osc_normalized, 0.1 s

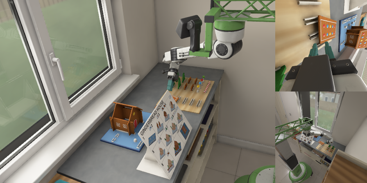R 759 -239 72, -2 70 -72, -2 72 70, 27. Base. Camera 130 1259 1052, 45 -73 -52, -88 -46 -11

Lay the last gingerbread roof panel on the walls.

[-0.002, 0.057, -0.055, 0.000, 0.000, 0.000, 0.43, 0.000, 0.000, 0.000]
